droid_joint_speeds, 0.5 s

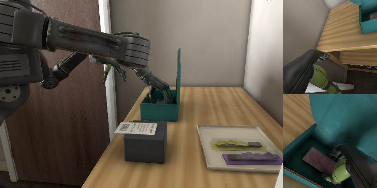R joints 75 11 -96 79 41 -92 111, 555 -49 36, 1 -1 -100, 79 -61 1, 42, tips 15 17 125, 20 75 126, 4 75 125, -13 74 122, -28 71 109. L joints 16 34 -8 124 28 -94 24, 454 271 94, 0 0 -100, -100 0 0, 96, tips 15 12 123, 21 -106 124, 4 -106 125, -13 -107 122, -28 -104 102. Torso joints 373. Base. Camera 91 -846 347, 41 87 -28, 90 -43 -3

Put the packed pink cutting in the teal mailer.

[-0.04, -0.01, -0.02, -0.04, -0.03, 0.04, 0.01, 0.71, 0.000, -0.003, 0.000, 0.000, 0.000, 0.000, 0.000, 0.000, 0.000, 0.000, 0.000, 0.000, 0.000, 0.000, 0.000, 0.00, 0.00, 0.00, 0.00, 0.00, 0.00, 0.00, 0.00, 0.000, 0.000, 0.000, 0.000, 0.000, 0.000, 0.000, 0.000, 0.000, 0.000, 0.000, 0.000, 0.000, 0.000, 0.000, 0.000, 0.000, 0.000, 0.000]
